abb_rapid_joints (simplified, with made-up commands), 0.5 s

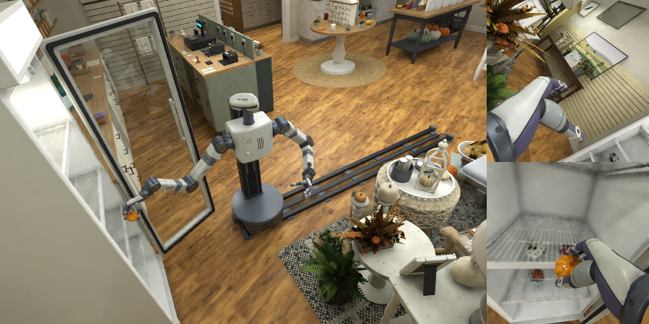R joints 7 49 59 90 1 -82 55, 309 -851 352, 41 -33 -85, -30 -93 22, 59, tips 17 17 128, 24 88 128, 1 92 128, -19 80 123, -33 92 108. L joints -12 42 -17 115 -13 16 140, 460 138 241, 20 -97 14, -98 -21 -5, 96, tips 15 12 123, 21 -106 124, 4 -106 125, -13 -107 122, -28 -104 102. Torso joints 501. Base. Camera 1516 -471 1524, -74 20 -64, 35 93 -12
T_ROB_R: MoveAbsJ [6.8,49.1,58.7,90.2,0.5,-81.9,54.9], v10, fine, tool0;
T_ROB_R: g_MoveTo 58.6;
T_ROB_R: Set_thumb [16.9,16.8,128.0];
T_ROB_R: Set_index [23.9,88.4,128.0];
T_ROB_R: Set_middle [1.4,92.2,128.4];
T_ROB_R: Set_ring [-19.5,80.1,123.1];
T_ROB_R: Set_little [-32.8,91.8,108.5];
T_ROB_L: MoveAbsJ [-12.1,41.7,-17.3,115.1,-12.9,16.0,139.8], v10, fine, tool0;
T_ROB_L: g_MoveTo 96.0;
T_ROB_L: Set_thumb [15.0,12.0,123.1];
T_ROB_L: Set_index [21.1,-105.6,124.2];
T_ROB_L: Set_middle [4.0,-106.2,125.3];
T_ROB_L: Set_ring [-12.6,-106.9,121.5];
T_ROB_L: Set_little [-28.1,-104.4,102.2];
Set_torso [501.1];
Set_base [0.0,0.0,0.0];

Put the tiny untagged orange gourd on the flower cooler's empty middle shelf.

T_ROB_R: MoveAbsJ [13.6,56.7,52.3,68.9,-0.1,-67.4,56.8], v200, fine, tool0;
T_ROB_R: g_MoveTo 43.6;
T_ROB_R: Set_thumb [16.5,34.7,126.2];
T_ROB_R: Set_index [23.1,80.4,129.3];
T_ROB_R: Set_middle [2.0,86.0,128.9];
T_ROB_R: Set_ring [-18.7,78.0,123.6];
T_ROB_R: Set_little [-32.3,93.7,108.3];
Set_base [0.0,0.2,0.0];
